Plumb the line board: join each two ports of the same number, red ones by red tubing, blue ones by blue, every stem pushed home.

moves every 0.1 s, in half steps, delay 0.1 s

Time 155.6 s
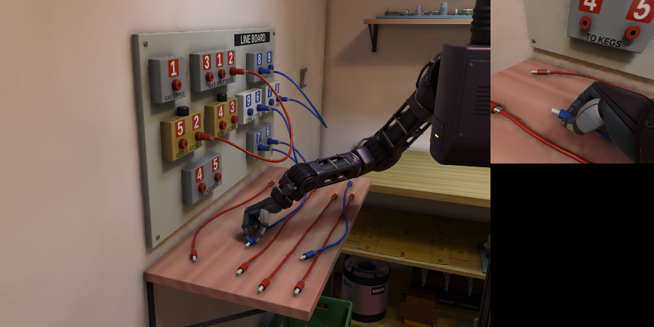C517 R503632515479586454409500542002t513528604i513549605m505537559r492534552l483533548e593587557

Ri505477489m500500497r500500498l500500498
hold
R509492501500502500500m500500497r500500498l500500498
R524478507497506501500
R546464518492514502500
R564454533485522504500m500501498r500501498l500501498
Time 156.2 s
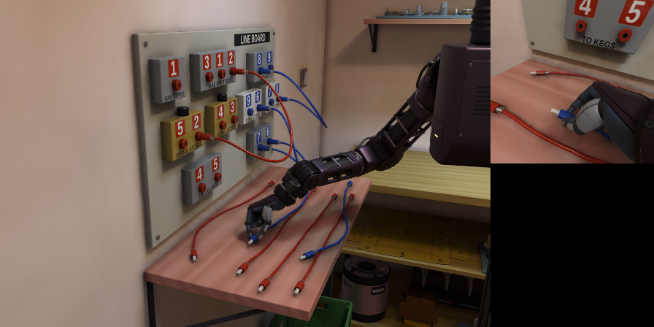C517 R506629516477586454411501545002t513528604i513549605m505537555r492534549l482533545e596586558

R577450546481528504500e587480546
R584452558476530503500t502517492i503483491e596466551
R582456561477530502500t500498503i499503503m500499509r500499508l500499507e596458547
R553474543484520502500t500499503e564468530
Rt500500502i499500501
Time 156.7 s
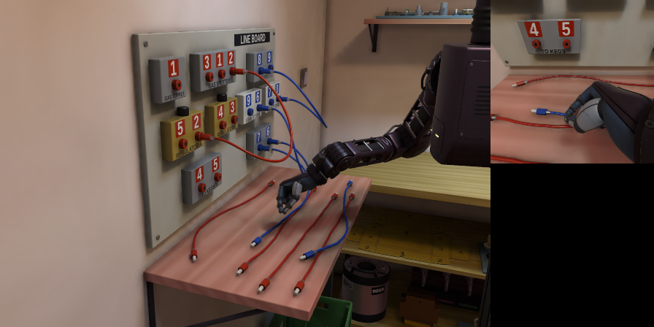C517 R526617530463576447424508564000t512534603i514544605m505536557r492533551l482533546e618580569

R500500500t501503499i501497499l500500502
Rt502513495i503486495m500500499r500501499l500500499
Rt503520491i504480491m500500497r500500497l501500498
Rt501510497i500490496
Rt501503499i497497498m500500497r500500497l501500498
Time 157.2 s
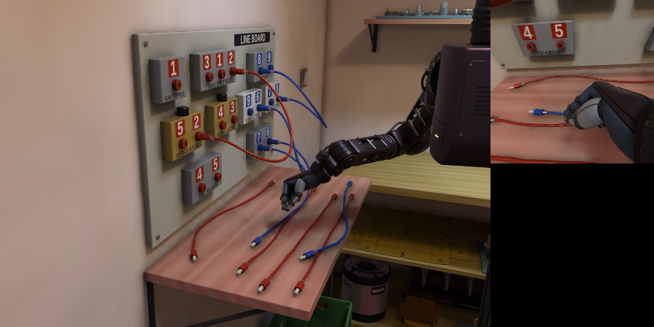C517 R526616531462575446425509565000t511537603i516541605m505536560r492534554l482533549e621579571

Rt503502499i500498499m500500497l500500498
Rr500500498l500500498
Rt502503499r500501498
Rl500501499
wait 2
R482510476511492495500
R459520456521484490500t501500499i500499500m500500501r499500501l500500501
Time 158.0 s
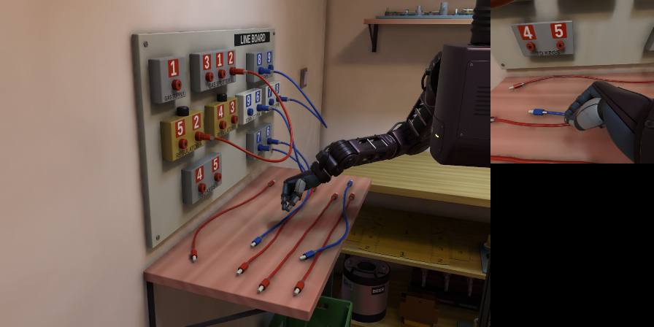C517 R526616531462575446425509565000t511535604i515543605m505536557r492535550l482534546e621579571

R437528444528476490500t501494500i499507501m500500503
R430532446526470493500t501488500i499513500m500500505r500500503l500500502
R439532462518472498500t501487501i499514500m500500505r500500503
R458526480509478504500i499510500
R478514493t500496500r500500502l500500501
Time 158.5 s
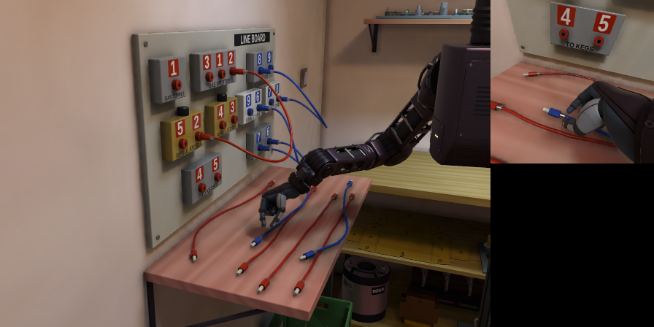C517 R513624520477586455413502550007t512525604i514553606m505536561r492534553l482534548e602585563

R495504497501496503500i499501500l500500501
hold
Rr500499501
hold
Rl500499501
R496506492
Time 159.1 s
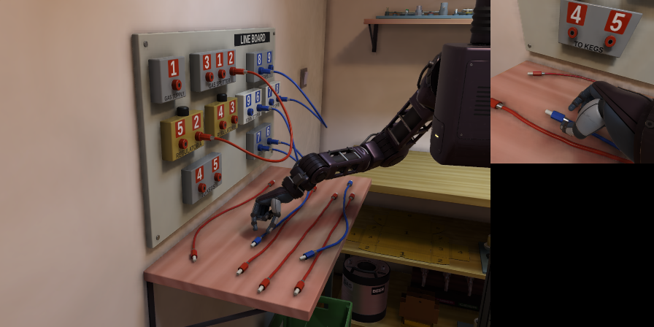C517 R510626519477587456411500545013t512521604i513557606m505536563r492534555l482534549e600585562

R485518483
R481526478
R485528483
R494524491
hold
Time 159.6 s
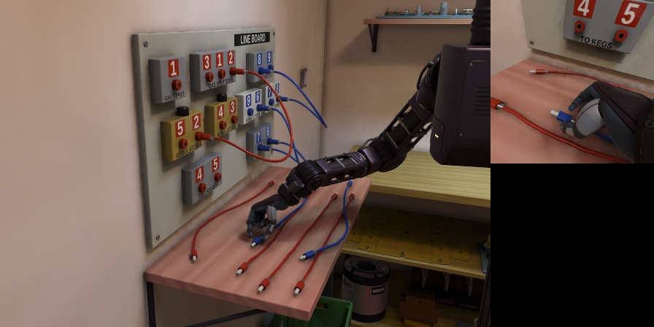C517 R507630516477587456411500545013t512521604i513557606m505536563r492533555l482533550e597588558

hold
Rt500501501
hold
Rt500504501i500494500
Rt500505500
Rt500506500i500494500
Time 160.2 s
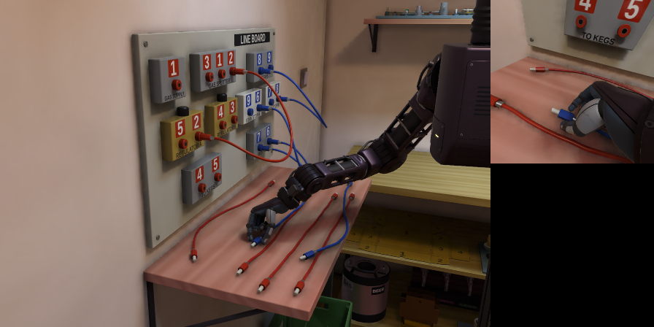C517 R507632516477587455411500545010t513523605i513555606m505536563r492533555l482533550e597588557

Rt500507499i501493499
Rt500506500i501493500
Rt500506498i501494498l501500500
Rt501515494i503485494m500500498r500501498l501500499
Rt502524490i504477489m500500497r500500497l501500498
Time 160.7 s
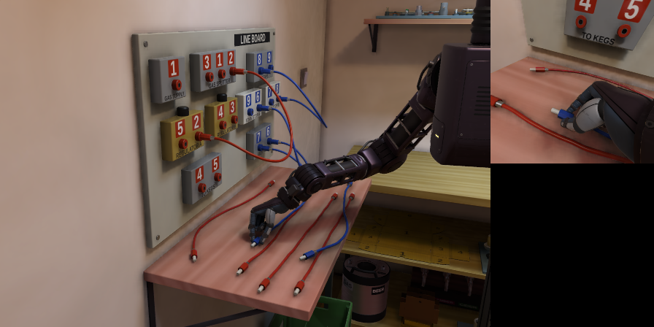C517 R507632516477587456411500545004t513527605i513550606m505536563r492534555l482533550e597588557

Rt501520492i503482492
Rt501512496i501489495m500500497r500500498l501500498
Rm500500497r500500498l500500498
Rr500500498
Rm500500497r500500498l500500498
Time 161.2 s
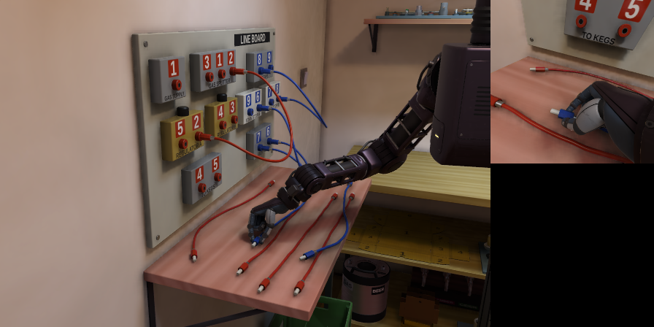C517 R507632516477587456411500545003t513528604i514550605m505537558r492534552l483533547e597588557

hold
Rt502513496i501487495m500500497r500500498l500501498e496494507
R499500497t502514496i501486495r500500498e486480522
Ri502485495m500500498l500501498e473464533
Rm500501498r500501498e468456537
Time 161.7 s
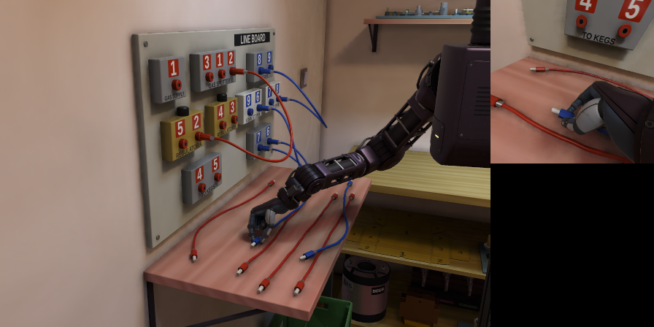C517 R507632516477587456411500545003t513528604i513550605m505537554r492533549l482534544e596587559

Rt502514495l500501499e466452533
Re466452530
Rr499501499e465452524
Re464454522
Re463452516
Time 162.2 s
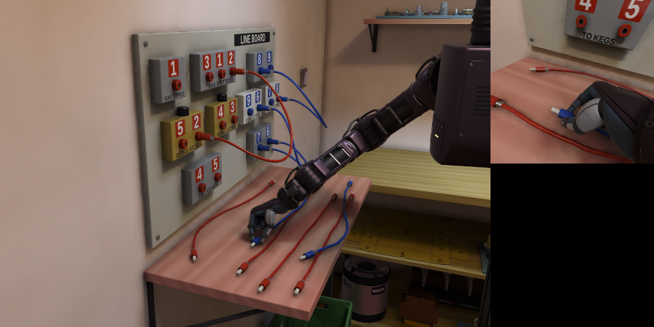C517 R507632516477587456411500545003t514528604i513550606m505538553r492535547l482535543e587575567

Re463454512
R507494500498500499500e472456513
R523482505497504498500e498468521
R541468515497510498500e525476531
R561458531495518497500
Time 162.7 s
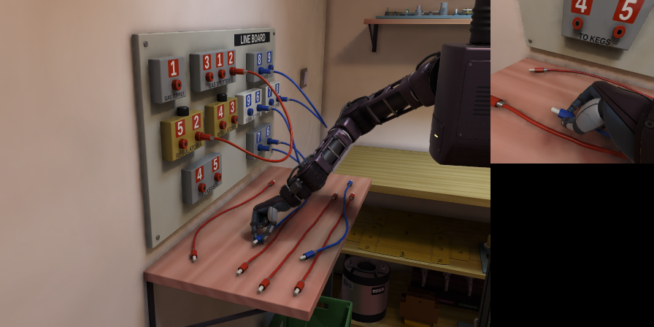C517 R510630517477586455412501547003t514528604i513550606m505538553r491535547l482535543e581564571

R576452545491526496500t502515495i503484494r500501500
R584454558489532495500t502518493i503481492
R582460564487532494500t502522491i503478490
R582464571488532492500t503524490i502475488
R583468574490532493500t505527488i501473485
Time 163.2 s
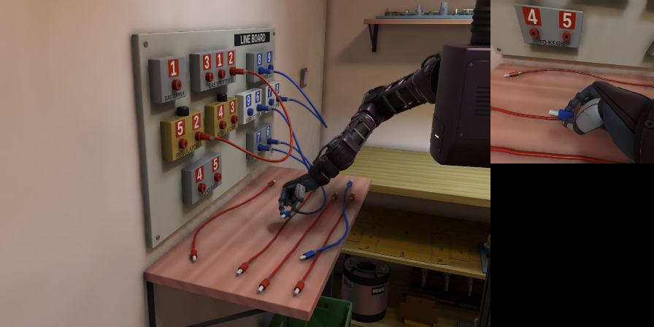C517 R529619531469583454426510567002t512529604i517550606m505538553r491536547l482535543e598557582

R582470576490532493500t507529486i504470483
R579470576489532495500i506471484
R578472578489532495500i506472484
R577472580490530493500t503524490i505477489
R571470581490530493500t500516494i503485494r500501499
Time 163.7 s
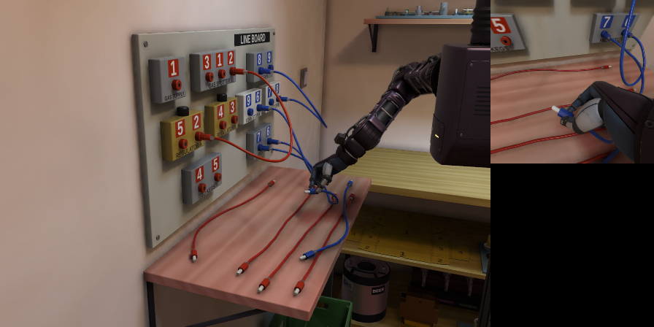C517 R550611552460581457449520584002t516528604i513549605m505538553r491536547l482535543e621541589

R570468582492530494500t499514495i502487495
R568466586492530494500e575422480
R563464585490530493500i502486494
R558460589489530495500
R552458592492530494500
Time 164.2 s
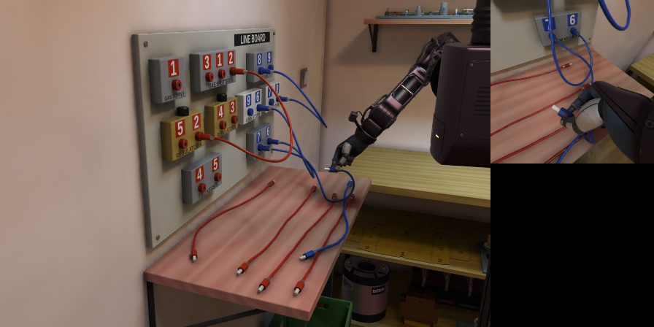C517 R567602574453579461475530592003t516528604i513550605m505538553r491537547l482535543e641520586

R545454595492530494500
R536450594492528494500t499513496
R525446596492528494500
R512446590493526496500
R498450575493522496500
